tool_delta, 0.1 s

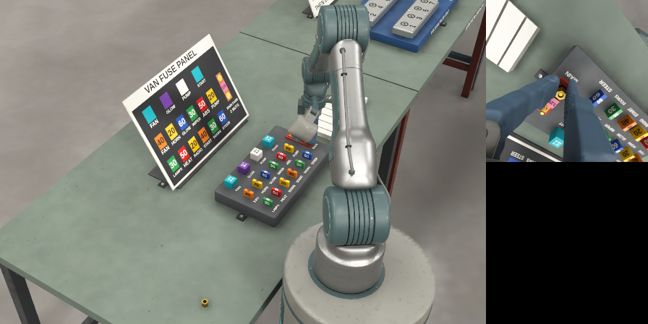R 210 1275 1522, 1 100 0, -12 0 -99, 14. Base. Camera 1346, 0 67 74, 100 0 0

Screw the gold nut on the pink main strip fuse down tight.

R494503499499499560498 B500500500
